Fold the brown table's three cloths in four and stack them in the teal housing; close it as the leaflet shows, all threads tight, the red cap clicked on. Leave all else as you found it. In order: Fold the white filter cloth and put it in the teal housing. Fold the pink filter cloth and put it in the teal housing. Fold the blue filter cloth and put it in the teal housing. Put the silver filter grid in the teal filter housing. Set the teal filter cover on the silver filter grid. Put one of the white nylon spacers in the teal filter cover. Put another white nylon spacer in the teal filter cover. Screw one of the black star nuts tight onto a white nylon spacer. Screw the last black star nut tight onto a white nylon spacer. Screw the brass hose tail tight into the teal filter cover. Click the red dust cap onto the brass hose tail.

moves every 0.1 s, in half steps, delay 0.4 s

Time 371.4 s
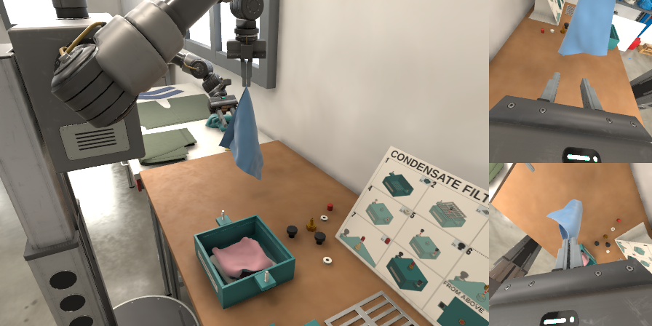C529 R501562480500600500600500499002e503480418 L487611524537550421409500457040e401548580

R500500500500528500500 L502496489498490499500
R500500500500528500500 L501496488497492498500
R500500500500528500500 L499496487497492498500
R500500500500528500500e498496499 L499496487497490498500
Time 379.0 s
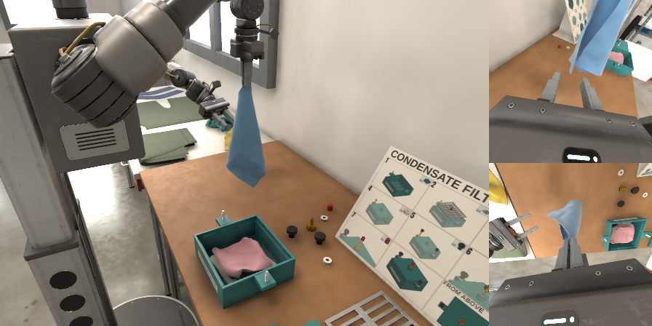C529 R501562480500600500555500417002e502480418 L487608512563540433428500431040e388554580

hold
hold
hold
hold
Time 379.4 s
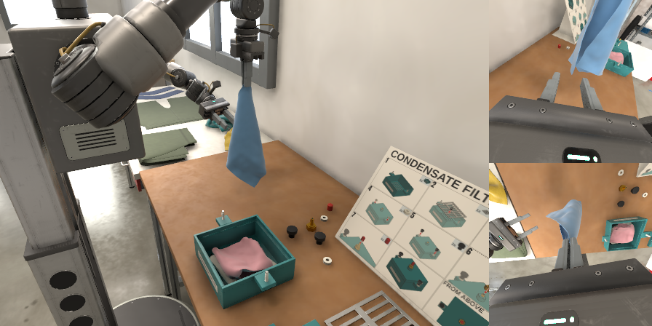C529 R501562480500600500555500417002e502480418 L487608512563540433428500431040e388554580

hold
hold
hold
hold
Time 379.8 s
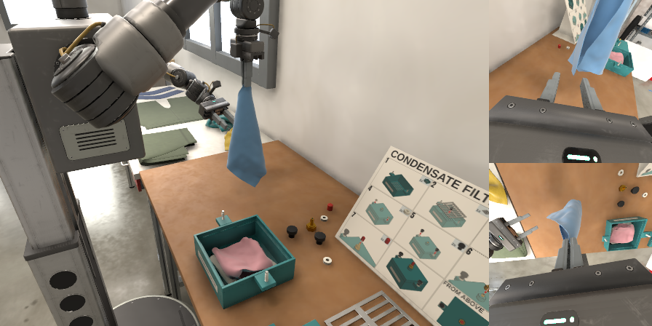C529 R501562480500600500555500417002e502480418 L487608512563540433428500431040e388554580

hold
hold
hold
hold
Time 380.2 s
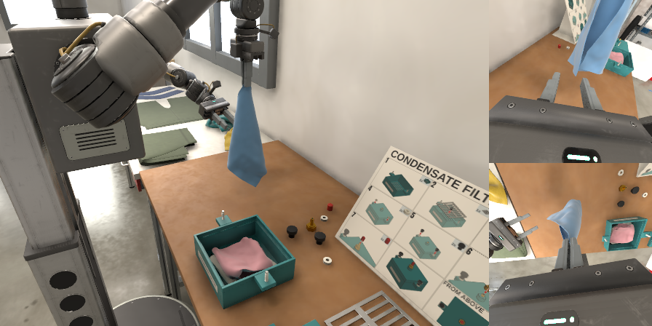C529 R501562480500600500555500417002e502480418 L487608512563540433428500431040e388554580

hold
hold
hold
hold
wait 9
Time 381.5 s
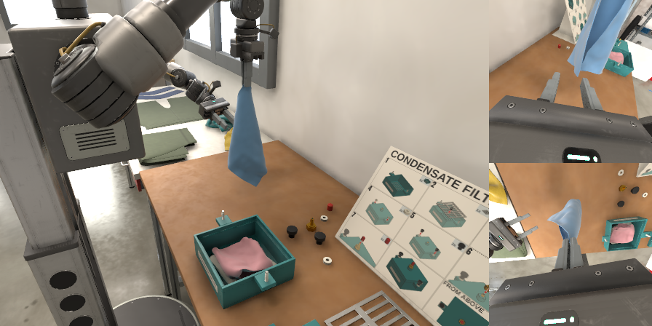C529 R501562480500600500555500417002e502480418 L487608512563540433428500431040e388554580

hold
hold
hold
hold
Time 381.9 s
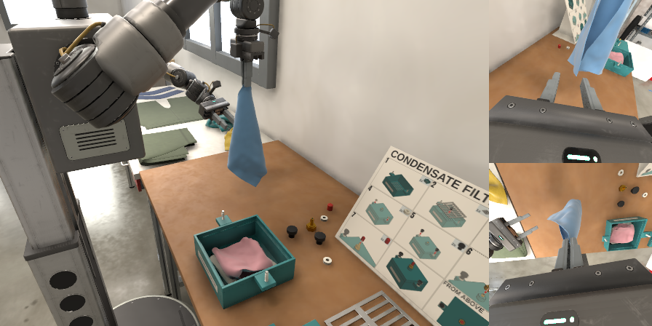C529 R501562480500600500555500417002e502480418 L487608512563540433428500431040e388554580

hold
hold
hold
hold
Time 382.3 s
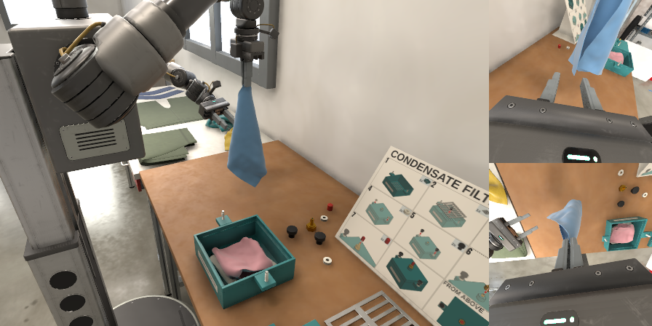C529 R501562480500600500555500417002e502480418 L487608512563540433428500431040e388554580

hold
hold
hold
L506504494
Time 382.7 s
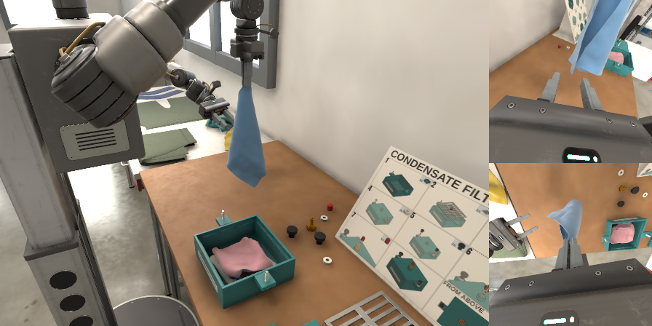C529 R501562480500600500555500417002e502480418 L487608512563540433428500431040e388554580

L512508486
L517512478
L522516474
L523518472
L524518470501498498500
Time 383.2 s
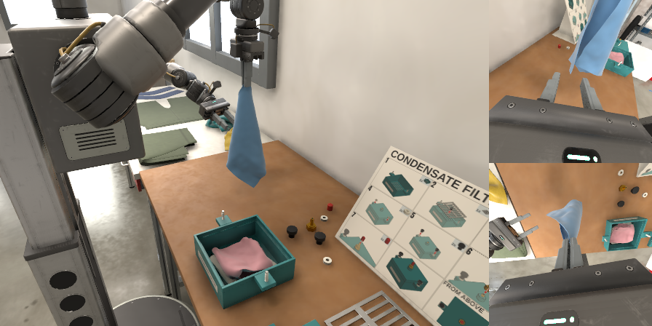C529 R501562480500600500555500417002e502480418 L488608512563539433428500431040e389554580

L524516470
R498500499 L525516473
L524514475
L522514478e530510491
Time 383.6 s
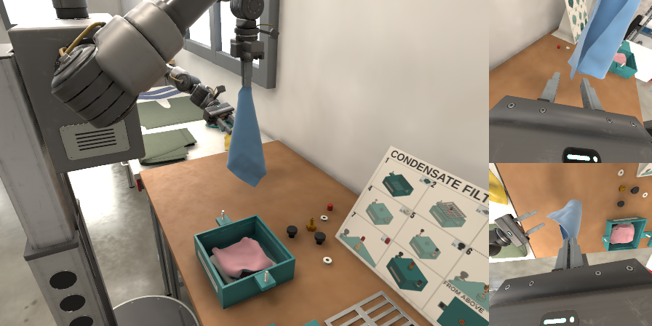C529 R501562480500600500555500417002e502480418 L493612506564539434428500431040e396559578

L518510481
L512508486
L506504492
hold
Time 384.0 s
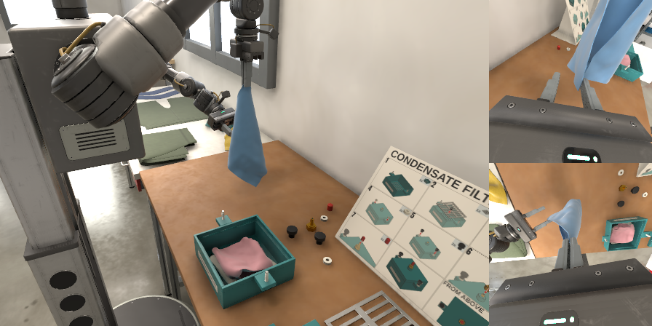C529 R501562480500600500555500417002e502480418 L497614501564539434428501430040e400562576

hold
hold
hold
L500500500500500500460
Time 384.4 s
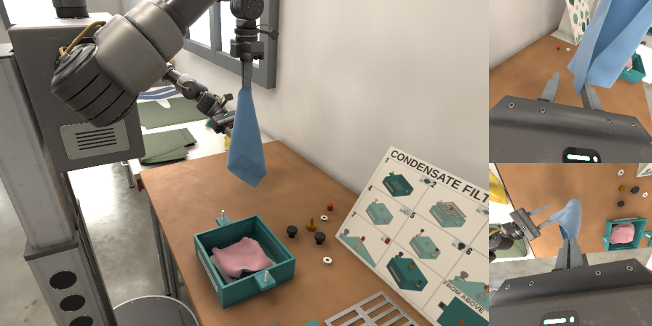C529 R501562480500600500555500417002e502480418 L499616499564539434428501430040e404564575

hold
hold
hold
hold
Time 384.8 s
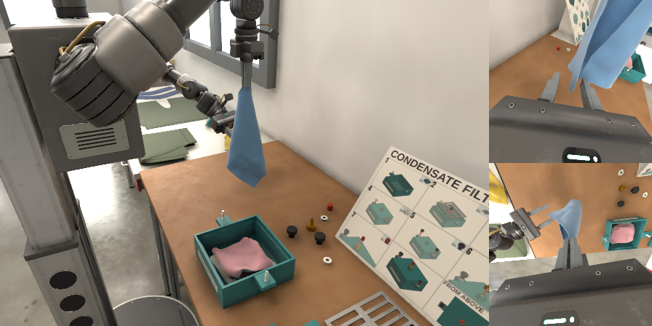C529 R501562480500600500555500417002e502480418 L499616499564539434428501430040e404564575

hold
hold
hold
hold
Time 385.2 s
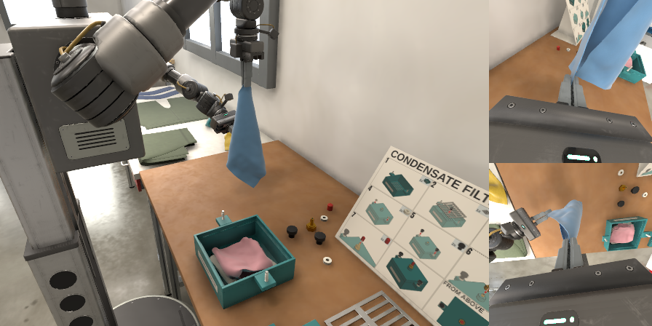C529 R501562480500600500555500417002e502480418 L499616499564539434428501430002e404564575

hold
hold
hold
hold
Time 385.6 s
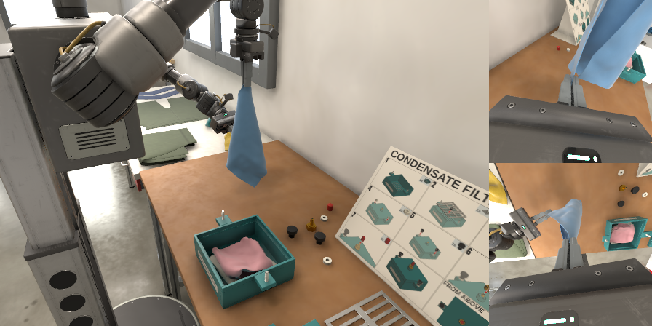C529 R501562480500600500555500417002e502480418 L499616499564539434428501430002e404564575

hold
R499502497502494501500 L495498504503502502500
R499506494506488502500 L490494512508504506500
R499512490511480502500 L485490519514504512500
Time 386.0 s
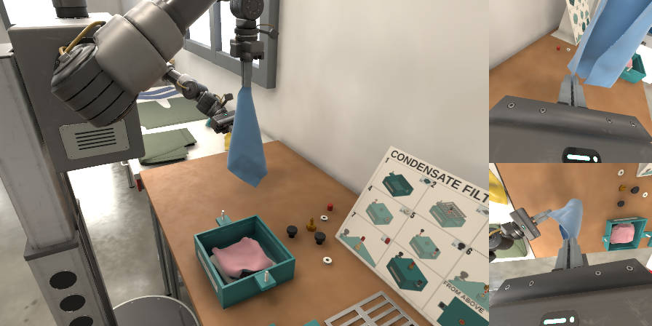C529 R501562480500600500555500417002e502480418 L499616499564539434428501430002e404564575

R501514488512474503500 L482488524517506514500
R499514487512470503500 L480486523520506513500
R498514489514470504500 L480484523520508513500
R498514489514472504500 L479484524522508514500
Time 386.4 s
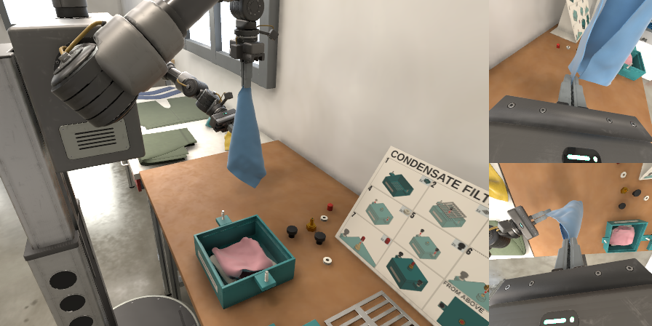C529 R500563480499600503560503420002e504480417 L498615501562543435427501431002e404562576

R499514490515472503500 L480482523522508514500
R499516487516472501500 L482482519522506514500
R499516487516470501500 L483480518522506514500
R499514487514470500500 L482480517522508514500
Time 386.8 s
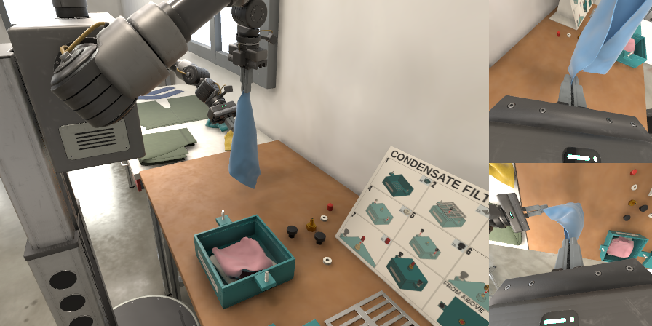C529 R500566477495599511574511434002e510482410 L494612506555557439424503435002e404554578

R498514489514472500500 L482478517522508514500
R498516489516474498500 L481478514519508515500
R498516489517472499500e520514463 L484476513519508515500
R499514487516472498500e519514464 L485476512522506514500e533452493
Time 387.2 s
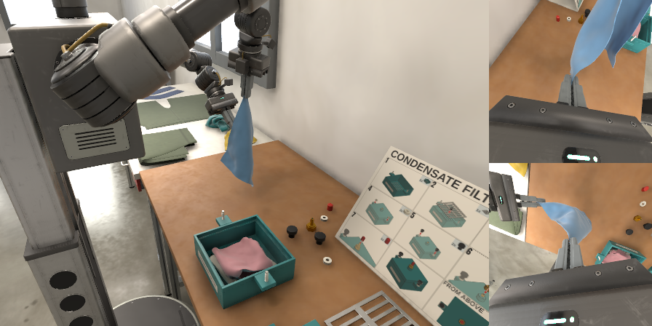C529 R500569475492598520586517452002e516485402 L490609510546570446421505439002e406546579

R501514488517472497500e519518464 L483476511522506514500e534450492
R499516487517474497500 L483476511522506514500
R498516489518472495500 L485474509520508513500
R498514489518474495500 L486474507522508514500
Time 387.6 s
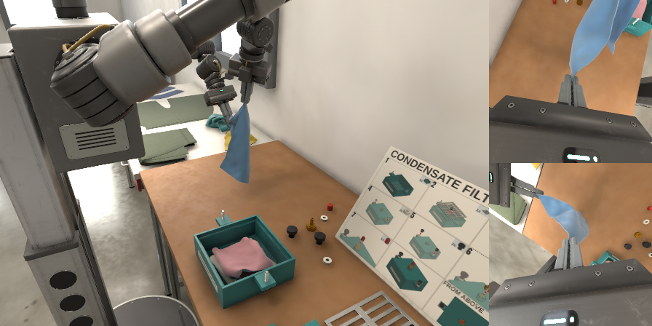C529 R500572473488595528594521471002e520488395 L486604513536581454418505444002e410538579

R498514489518474495500 L487474506521508516500
R499516487518474495500 L485472505521506516500
R501516488519474493500 L486470503520506513500
R498516489519474493500 L486470503520508513500
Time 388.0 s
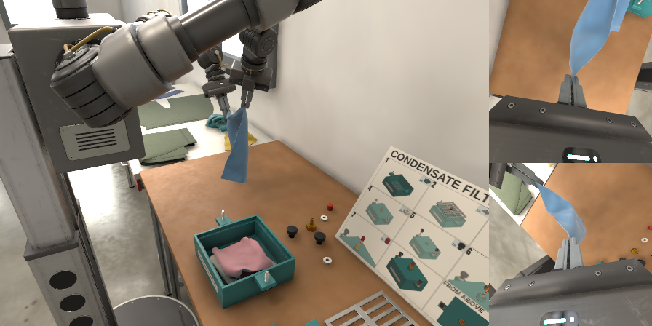C529 R500576471484591538598519494002e525493386 L483598515526591467414505449002e418527576

R498514489519474493500 L487470501522508514500e543440468
R498514489519476493500 L488470499521506516500e543426461
R501514488518476490500 L489468498519506515500e539422456
R498514489518478490500 L491470496518506512500e535428454
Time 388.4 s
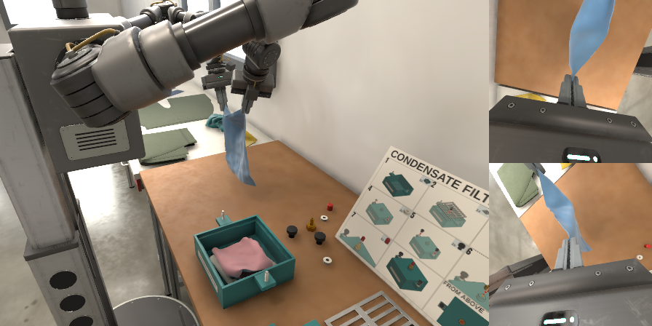C529 R500578469481587545598515512002e528498381 L480593516517596478412504452002e424520573

R499512490517480492500 L491472496517506511500e530432455
R497510493513484494500 L492478497513506509500e524446461
R498506496509488497500 L496484499510504507500e515460469
R498504499504494498500 L497492501
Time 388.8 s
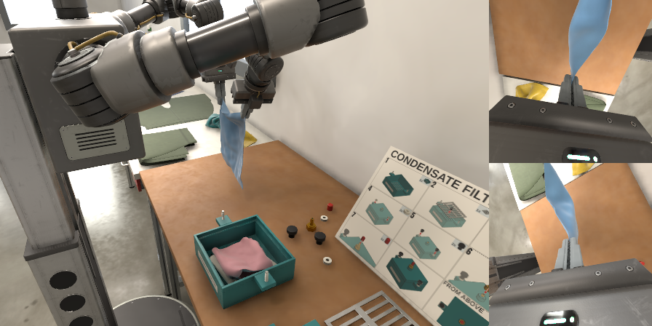C529 R499582466477582553595506532002e531505373 L478587516505600492410501457002e433503564

R500502500
hold
hold
hold
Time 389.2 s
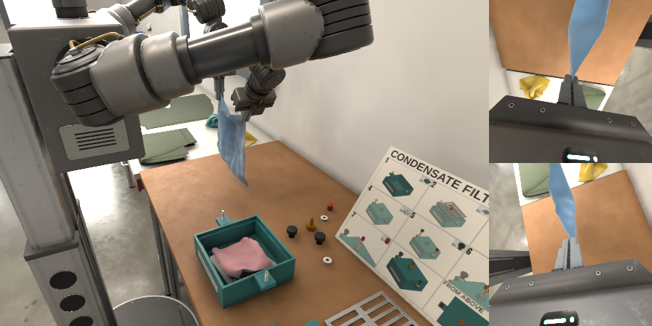C529 R499583465475579556592501540002e532508369 L477583516500600499409500460002e436496559

hold
hold
hold
hold
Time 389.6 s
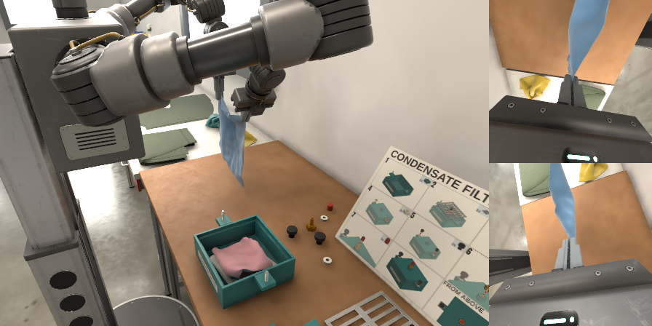C529 R499583465475579556592500540002e532508369 L477583516500600499409500460002e437495558

hold
hold
hold
hold
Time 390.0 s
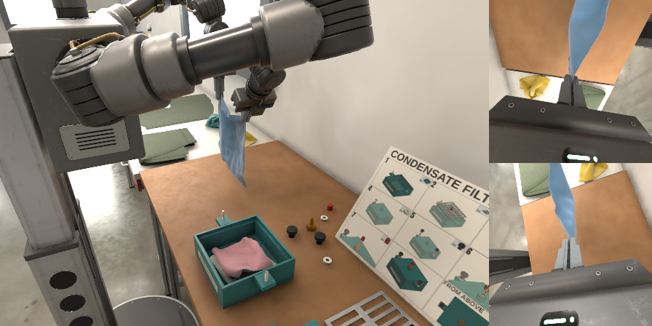C529 R499583465475579556592500540002e532508369 L477583516500600499408500460002e437495558

hold
hold
hold
R497504498501500496500 L494508498503500495500
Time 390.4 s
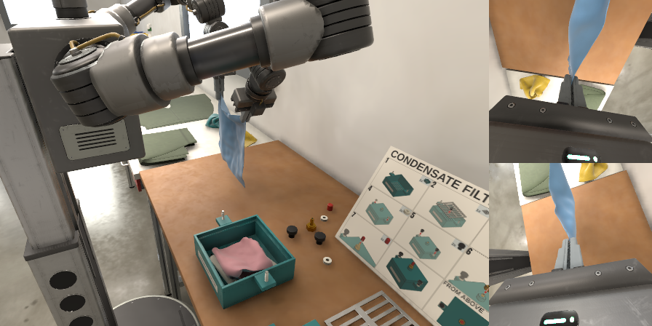C529 R499583465475579556592500540002e532508369 L477583516500600499408500460002e437495558

R493508493502500489500 L491516496508500488500
R486514488504500486500 L484526495512500479500
R484516487505500482500 L481530492513500470500
R484520487506500480500 L481532492514502468500e514500490
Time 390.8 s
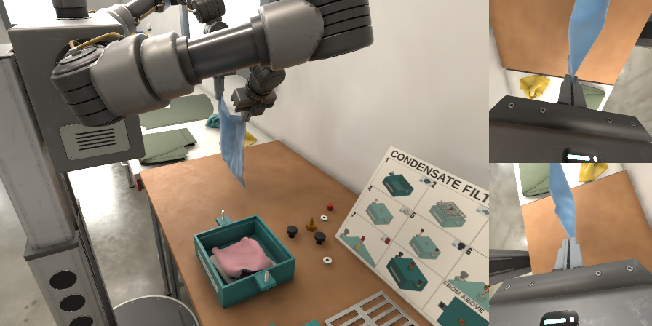C529 R499583465475579556592500540002e532508369 L477583516501600500409500460002e437495558

R488522492504500479500 L486534493513502470500e525492476
R496530495503500485500 L493538496510500478500e534502474
R506538499502500489500 L503544499505500484500
R518546505e507536507 L516548508503500492500
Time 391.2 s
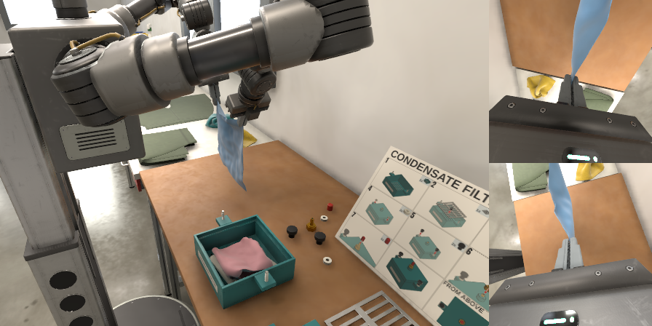C529 R497586463484579559591489540002e532509369 L474589515516598507410518460002e437497559

R528548512e508538503 L524546514502500497500
R535546516 L531544515
R538544515 L533542515
R541540515 L536538514
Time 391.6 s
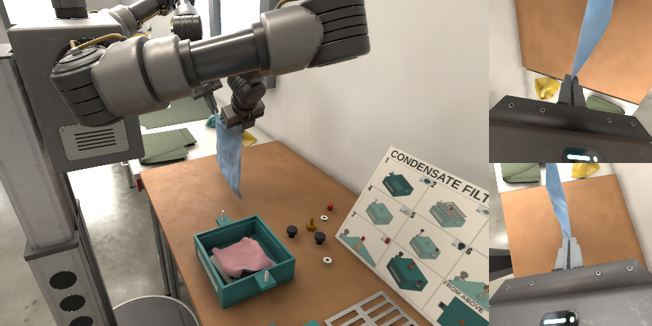C529 R496593462491579560589479540002e533512372 L473597514530594513413533462002e443498555

R541538518 L538538515e500548514
R541538518 L538538518e500550514
R540540519 L538538518
R538538518 L537536517
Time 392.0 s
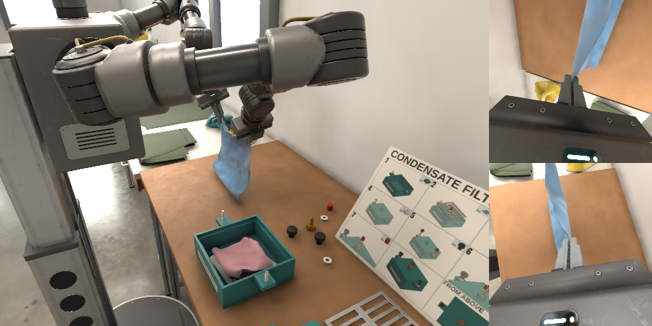C529 R503602466492579560589479540002e535520373 L479606517530594514414533462002e446507557

R539540516 L538536515
R541538515 L538536515
R541538518 L538536515
R541538518 L537538517
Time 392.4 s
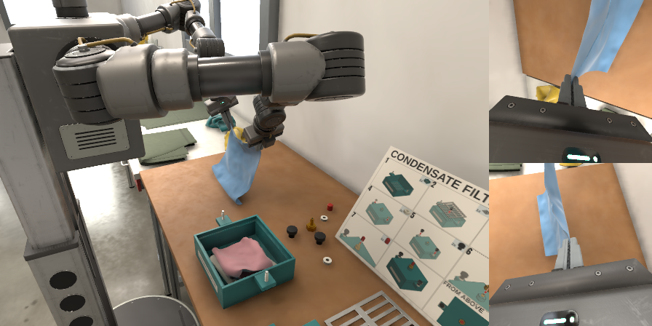C529 R512610469491579560589479540002e535527373 L487614521530594514414533462002e446517559

R540538519 L538536518
R541538518 L537538517
R541538518 L538536515
R541538518 L538536515
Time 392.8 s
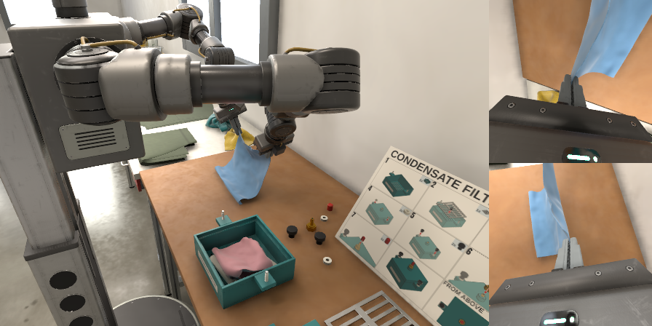C529 R521619473491579560589480540002e535534377 L496622524530594514414533462002e447525560

R541538518 L539536516
R541538518 L539536516e515522488
R539538516e493522529 L537536517
R538536515 L535534516
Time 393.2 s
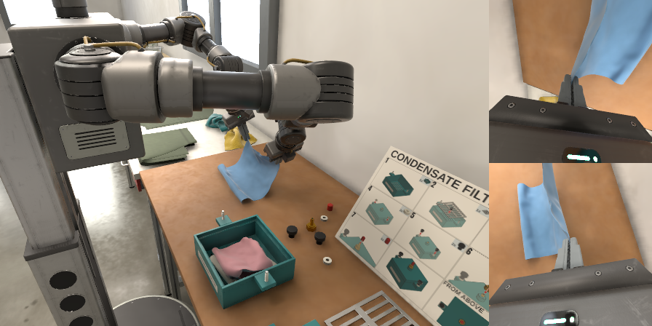C529 R528626477491579560589479540002e535539379 L502629527530594514414533462002e448530559

R533532515 L532530514
R527526510 L524524511
R519516508 L517516507
R509510504 L509508504
